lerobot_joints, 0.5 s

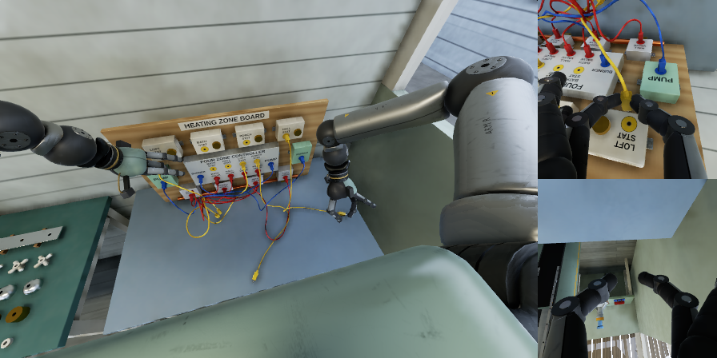R joints 104 44 -136 107 -79 25 -133, 328 -346 187, -57 -14 -81, 13 -99 8, 25, tips 0 -22 145, 23 102 129, 0 21 146, -23 103 129. L joints 124 58 -127 119 -51 -3 54, 566 241 330, 41 -22 -88, 13 97 -18, 6, tips 0 11 144, 23 -78 145, 0 -13 146, -23 -78 145. Torso joints 858. Base. Camera 127 -18 776, 58 -15 -80, -24 -97 0
{"right_j1.pos": 104.3, "right_j2.pos": 43.6, "right_j3.pos": -136.1, "right_j4.pos": 107.1, "right_j5.pos": -79.3, "right_j6.pos": 24.7, "right_j7.pos": -132.5, "right_grip.pos": 20, "right_thumb_x.pos": 0.0, "right_thumb_y.pos": -21.8, "right_thumb_z.pos": 144.8, "right_index_x.pos": 23.0, "right_index_y.pos": 102.4, "right_index_z.pos": 129.1, "right_middle_x.pos": 0.0, "right_middle_y.pos": 20.9, "right_middle_z.pos": 146.3, "right_ring_x.pos": -23.0, "right_ring_y.pos": 102.6, "right_ring_z.pos": 129.2, "left_j1.pos": 123.5, "left_j2.pos": 57.9, "left_j3.pos": -126.7, "left_j4.pos": 119.3, "left_j5.pos": -50.9, "left_j6.pos": -2.9, "left_j7.pos": 53.7, "left_grip.pos": 5, "left_thumb_x.pos": 0.0, "left_thumb_y.pos": 11.3, "left_thumb_z.pos": 143.6, "left_index_x.pos": 23.0, "left_index_y.pos": -78.1, "left_index_z.pos": 145.1, "left_middle_x.pos": 0.0, "left_middle_y.pos": -12.7, "left_middle_z.pos": 146.5, "left_ring_x.pos": -23.0, "left_ring_y.pos": -77.9, "left_ring_z.pos": 144.7, "t1.pos": 858.1, "forward.pos": 0.0, "left.pos": 0.0, "turn_left.pos": 0.0}

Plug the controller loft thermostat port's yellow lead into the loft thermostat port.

{"right_j1.pos": 104.3, "right_j2.pos": 43.6, "right_j3.pos": -136.1, "right_j4.pos": 107.1, "right_j5.pos": -79.2, "right_j6.pos": 24.7, "right_j7.pos": -132.5, "right_grip.pos": 20, "right_thumb_x.pos": 0.0, "right_thumb_y.pos": -22.3, "right_thumb_z.pos": 144.4, "right_index_x.pos": 23.0, "right_index_y.pos": 102.1, "right_index_z.pos": 129.4, "right_middle_x.pos": 0.0, "right_middle_y.pos": 20.7, "right_middle_z.pos": 146.3, "right_ring_x.pos": -23.0, "right_ring_y.pos": 102.6, "right_ring_z.pos": 129.3, "left_j1.pos": 123.6, "left_j2.pos": 57.9, "left_j3.pos": -126.6, "left_j4.pos": 119.3, "left_j5.pos": -51.0, "left_j6.pos": -2.8, "left_j7.pos": 53.6, "left_grip.pos": 0, "left_thumb_x.pos": 0.0, "left_thumb_y.pos": -24.2, "left_thumb_z.pos": 117.9, "left_index_x.pos": 23.0, "left_index_y.pos": -78.4, "left_index_z.pos": 145.1, "left_middle_x.pos": 0.0, "left_middle_y.pos": 39.6, "left_middle_z.pos": 100.4, "left_ring_x.pos": -23.0, "left_ring_y.pos": -77.6, "left_ring_z.pos": 144.9, "t1.pos": 858.2, "forward.pos": 0.1, "left.pos": 0.0, "turn_left.pos": 0.0}
